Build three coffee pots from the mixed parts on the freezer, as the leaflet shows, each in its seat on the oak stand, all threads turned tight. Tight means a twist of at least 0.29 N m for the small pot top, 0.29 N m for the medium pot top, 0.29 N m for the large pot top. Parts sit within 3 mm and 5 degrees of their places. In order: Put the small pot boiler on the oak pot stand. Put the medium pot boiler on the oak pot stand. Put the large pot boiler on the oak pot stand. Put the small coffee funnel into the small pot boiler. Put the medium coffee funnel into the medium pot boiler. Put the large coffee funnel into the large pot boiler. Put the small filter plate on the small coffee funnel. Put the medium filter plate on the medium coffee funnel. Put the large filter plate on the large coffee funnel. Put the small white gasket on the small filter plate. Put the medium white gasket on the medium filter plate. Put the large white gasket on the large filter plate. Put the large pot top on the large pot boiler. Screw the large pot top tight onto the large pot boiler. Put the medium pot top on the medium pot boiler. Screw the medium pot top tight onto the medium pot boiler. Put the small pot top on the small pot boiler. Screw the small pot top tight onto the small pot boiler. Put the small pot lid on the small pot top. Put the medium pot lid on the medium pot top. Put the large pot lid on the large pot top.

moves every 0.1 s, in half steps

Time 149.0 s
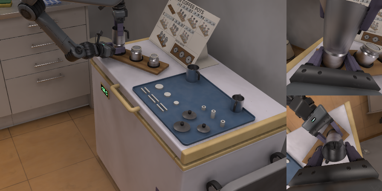C535 R474712688500600500482500598069e527606652 L476734689569522568570501429066e381661636

R502502501500612500500
R500502500500612500500
R503502500500614500500
R503502500501614498500
R503502500501614498500
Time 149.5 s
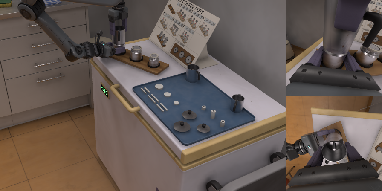C535 R474712688500600500579500561069e529615649 L476734689569522568570500429066e381661636

R503502500501614498500e502518491
R503502500501612498500e500504497
R503502500500612500500e500502500
R503502500498614499500e497500500
R501502498500614497500e494502501
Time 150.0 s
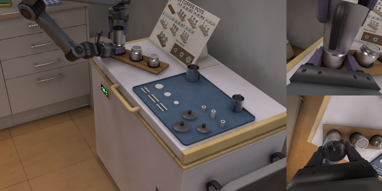C535 R474712688499600500590500457069e530617648 L476734689569522568570500429066e381661636

R501502498500612497500e498504499 L500500500500500500500
R501502498498612499500e497502500
R501502498498614499500e498502499
R501502498498614499500e498502499
R501500498498612499500e497500500
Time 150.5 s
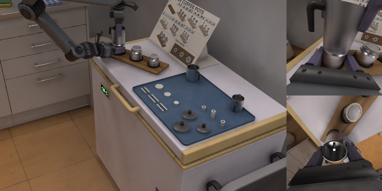C535 R474712688500600500503500400069e530618648 L476734689570522568570500429066e381661636

R501500498498612499500e503500497
R501500498498614499500e501498498
R501500498498614499500e500496500
R501500498500612500500e501504498
R501500498500612500500e500502500
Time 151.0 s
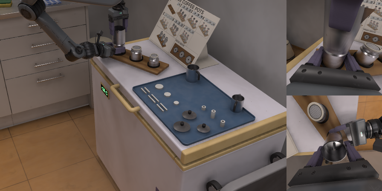C535 R474713688500600501419500442069e530619647 L476734689569522568570501429066e381661636

R500500500499614502500
R500500500499604502500e498518493
R500500500500564500500
R500500500500522500500
hold
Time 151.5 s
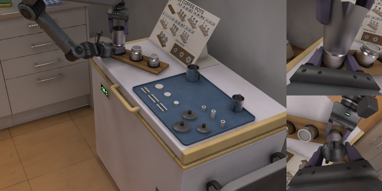C535 R474713688500600500402500521069e530621646 L476734689570522568570501429066e381661636

hold
R500502500500500500515
hold
hold
hold
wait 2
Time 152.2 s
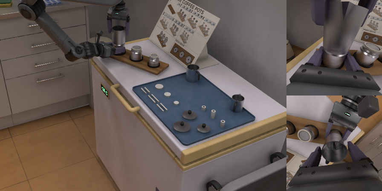C535 R474713688500600500402500522084e530621646 L476734689570522568570500429066e381661636

R500488500500496500500
R500468500500488500500e508478509
R500460500500476500500e513458516
R500466500500460500500e507446519
R500478500499436502500e500448518
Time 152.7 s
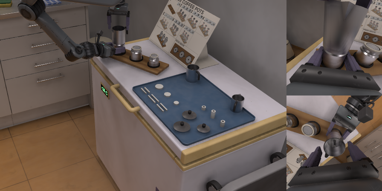C535 R474706688500600501400500503084e532613649 L476734689570522568570500429066e381661636

R500490500499408502500e500458513
R500498500500392500500e494468511
R498498499500388500500
R498498499500386500500
R502500501500386500500
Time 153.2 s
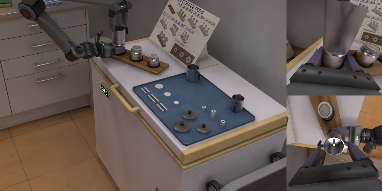C535 R474704687499600500444499417084e530604652 L476734689570522568570500429066e381661636

R502500501500386500500
R500500500500388500500
R500500500500388500500
R500500500500386500500
R500500500502386501500e481460507
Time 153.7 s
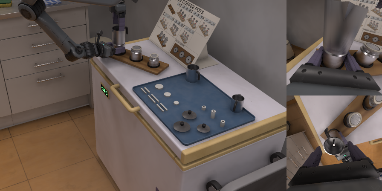C535 R474704688500600499548499412084e526596654 L476734689570522568570500429066e381661636

R500500500502386501500
R500498500500386500500e482470503
R500500500500388500500e490488502
R500500500500388500500e499502502
R500500500500386500500e504504498
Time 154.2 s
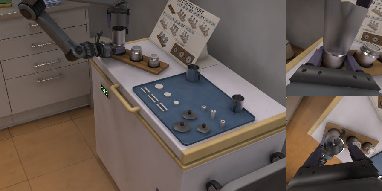C535 R474704688501600500600499503084e523589655 L476734689570522568570500429066e381661636

R500500500500386500500e496496502
R500500500500386500500e494492501
R500500500500388500500e501498498
R502500501500388500500e503502500
R500506500500394500500e504508498
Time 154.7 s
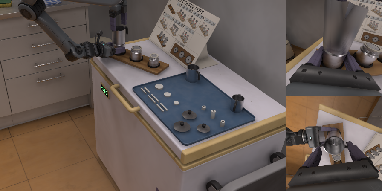C535 R474704688501600500552499585084e523589655 L476734689570522568570500429066e381661636

R500520500500408500500e501520498
R500530500500430500500e500528497
R500530500500454500500e497528497
R500524500500476500500e501524496
R500516500500490500500e503520497
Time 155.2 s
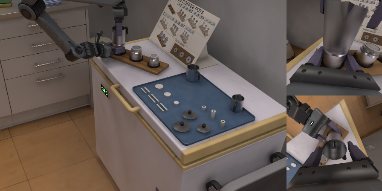C535 R474711688500600500486500599084e522595654 L476734689570522568570500429066e381661636

R500508500500498500473e504516498
Re504506498
hold
hold
hold
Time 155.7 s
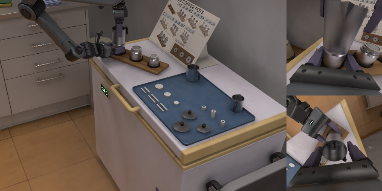C535 R474712688500600501485500599075e523597654 L476734689570522568570500429066e381661636

hold
hold
hold
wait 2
R500502500500546500500
R500504500500592500500
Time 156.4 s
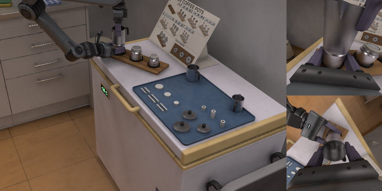C535 R474712688500600500509500600069e524599654 L476734689570522568570500429066e381661636

R500504500500606500500
R500504500500608500500
R500504500500608500500
R500504500500608500500
R500504500500610500500
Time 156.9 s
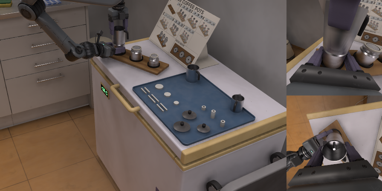C535 R474712688501600500585500553069e527608651 L476734689569523568570500429066e381661636

R500504500500610500500
R502504501500608500500
R502504501500608500500
R502504501500608500500
R503504500500608500500e504520493
